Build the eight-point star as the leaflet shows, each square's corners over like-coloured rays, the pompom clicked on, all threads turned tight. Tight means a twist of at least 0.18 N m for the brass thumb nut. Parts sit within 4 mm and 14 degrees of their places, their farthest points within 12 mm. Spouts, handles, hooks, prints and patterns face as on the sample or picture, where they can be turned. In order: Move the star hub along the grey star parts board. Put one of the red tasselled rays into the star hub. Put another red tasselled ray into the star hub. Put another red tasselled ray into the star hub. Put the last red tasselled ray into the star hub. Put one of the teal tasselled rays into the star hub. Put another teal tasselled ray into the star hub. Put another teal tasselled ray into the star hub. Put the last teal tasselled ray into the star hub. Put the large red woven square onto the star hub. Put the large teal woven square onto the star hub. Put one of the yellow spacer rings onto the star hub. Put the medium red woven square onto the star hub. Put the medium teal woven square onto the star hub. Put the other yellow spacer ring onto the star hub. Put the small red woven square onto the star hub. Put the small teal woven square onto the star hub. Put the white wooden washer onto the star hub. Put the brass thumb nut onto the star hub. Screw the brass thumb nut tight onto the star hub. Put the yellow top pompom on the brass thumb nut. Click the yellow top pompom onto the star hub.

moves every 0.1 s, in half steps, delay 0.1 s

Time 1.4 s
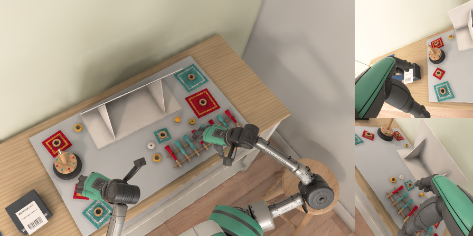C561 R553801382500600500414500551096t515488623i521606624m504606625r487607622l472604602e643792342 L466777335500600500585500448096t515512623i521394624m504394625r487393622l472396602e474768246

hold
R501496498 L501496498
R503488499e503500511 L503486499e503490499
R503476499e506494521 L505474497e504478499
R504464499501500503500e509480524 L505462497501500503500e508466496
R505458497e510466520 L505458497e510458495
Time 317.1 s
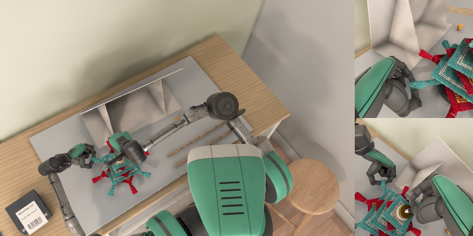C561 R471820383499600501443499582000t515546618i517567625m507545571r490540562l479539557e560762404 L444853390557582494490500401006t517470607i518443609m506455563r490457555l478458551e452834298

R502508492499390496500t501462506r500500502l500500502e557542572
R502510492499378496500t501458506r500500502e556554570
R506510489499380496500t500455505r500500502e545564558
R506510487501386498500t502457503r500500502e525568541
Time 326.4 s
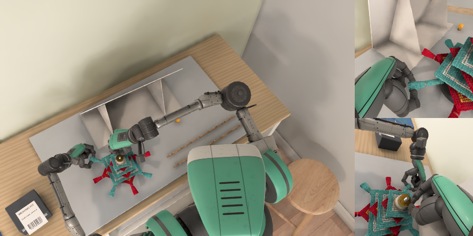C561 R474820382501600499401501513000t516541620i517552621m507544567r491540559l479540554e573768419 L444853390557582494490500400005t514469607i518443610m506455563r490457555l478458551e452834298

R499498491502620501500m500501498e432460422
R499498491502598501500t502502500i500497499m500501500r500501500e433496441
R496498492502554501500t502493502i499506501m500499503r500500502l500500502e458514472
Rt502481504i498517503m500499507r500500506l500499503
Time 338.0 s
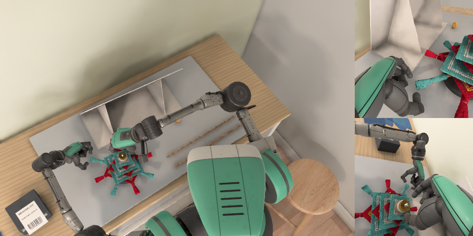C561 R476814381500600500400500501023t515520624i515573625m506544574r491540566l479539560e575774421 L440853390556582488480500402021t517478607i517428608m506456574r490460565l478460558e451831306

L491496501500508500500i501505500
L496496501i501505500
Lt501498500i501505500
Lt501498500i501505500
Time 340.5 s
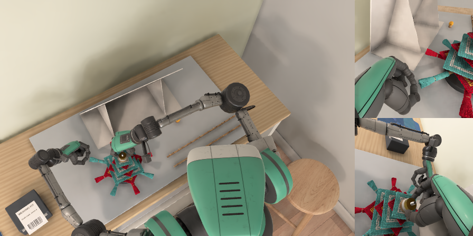C561 R476820381500600500400500492014t515527625i515569626m506543574r491540566l479539560e575777423 L438853391556582485474500403000t518460606i520449607m506456569r490459561l478460556e451829309

Rt501509497i502489497m500500499r499501498l500500499 L503500499
Rt502517494i503481494m500500497r500500497l500500497 L503502499
Rt502523492i503477492m500500497r500500497l501500497 Lt500499499i500502499
Ri503478493m500500497r500500497
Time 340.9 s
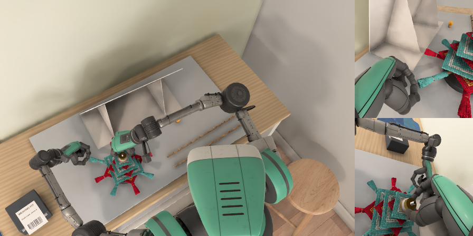C561 R476820381500600500400500493011t515529624i515567625m507544573r490540565l479539559e575778423 L438853390556582485474500403000t518460606i520449607m506456568r490459561l478460555e451830308

Rt502519494i503482495m500500497r500500497l501501497
Rt502511497i502488497m500500497r500500497
Rt502509498i502491498m500500497r500500497l500500498
Rm500500497r500500497l500500498
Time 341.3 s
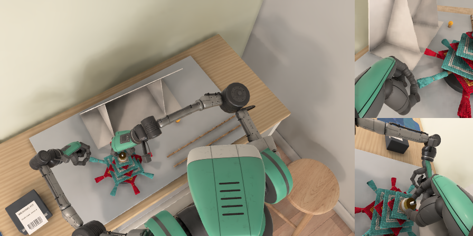C561 R476820381500600500400500493011t515529624i515567625m507544569r490540561l479540555e575778423 L439853390556582485474500403000t517461606i519449607m506456568r490459561l478460555e451830308

R501498496m500500497l500500498
Rm500500497r500501498l500501498 L503500499
hold
R501500496t501512497i501488497m500501498l500501499 L503500499
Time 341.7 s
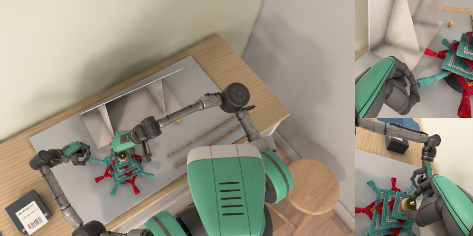C561 R476820381500600500400500493012t515529624i515567625m507544565r491540558l479540552e575777423 L439853390556582485474500403000t517461606i519449607m506456568r490459561l478460555e451830308

Rt502515496i502485496r499501499l500501499 L504498499
Rt502517495i502483495
R501502498t503519494i503481494r499501499 L505500497
Rt503521493i503479493r500502499 L505500497
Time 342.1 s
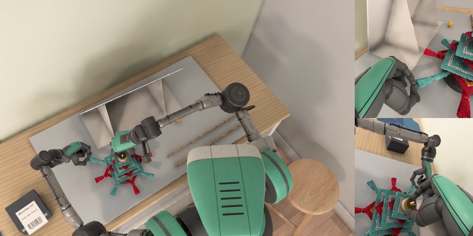C561 R476820381500600500400500493012t514529624i515567625m507545563r490541557l478541551e575777423 L439853390556582485474500403000t517461606i519449607m506456568r490459561l478460555e451830308

Rt504522493i504478493 L509500499
Ri504479493 L511498499
L511500499
L511500497
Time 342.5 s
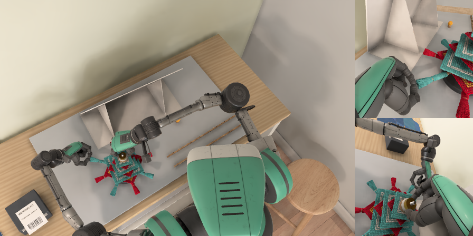C561 R476820381500600500400500493011t515529624i515566625m507545563r490543556l478542551e575778423 L440853390556582486475500403000t517461606i519449607m506456568r490459561l478460555e451831307

L513500498
L513500498
L515500498
Rt503523492i502482494 L516500497
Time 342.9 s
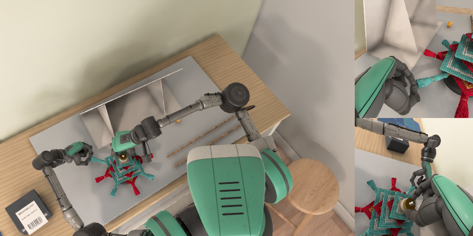C561 R476821381500600500400500493011t515528624i516564625m507545563r490543556l478542551e575778423 L441853390556582486475500403000t517461606i519449607m506456568r490459561l478460555e451831307

L513500498i500501500
L511500497
L513502500
L513502498
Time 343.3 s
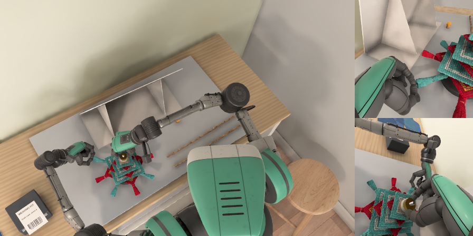C561 R476821380500600500400500492011t515528624i515564625m507545563r490543556l478542551e575778423 L443853390556582486475500403000t517461606i519449607m506456568r490459561l478460555e452832306

L513502498
L511500499
L509500499
hold
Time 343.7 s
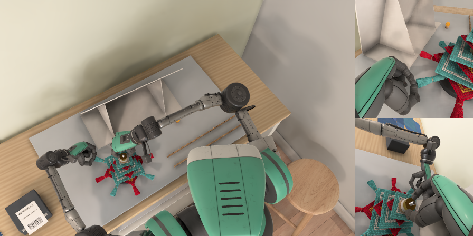C561 R476821380500600500400500492011t515528624i515564625m507545563r490543556l478542551e575778423 L445853390556582485475500403000t517461606i519449607m506456568r490459561l478460555e452833305

Rt504524492
Lt501494497i501506497
Lt501489494i502510494m500500498r500500498l501500499
Lt502488494i503510494m500500497r500499497l501499498
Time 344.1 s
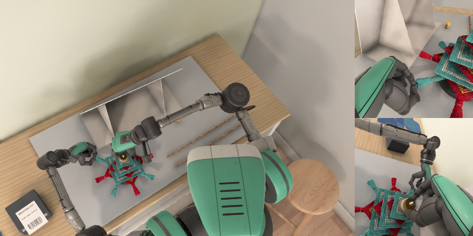C561 R476821380500600500400500492011t515528624i515564625m507545563r490543556l478542551e575778423 L445853390556582486475500403000t517460605i519449607m506456568r490459561l478460555e452833305

Li502511494m500500498r500500498l500500498
L503500499t502491495i502508495l500500499
L500500500t501501499i500497499m500501503r500501503l501501502
L498500499t500512501i498485501m500500505r500500504l501502503
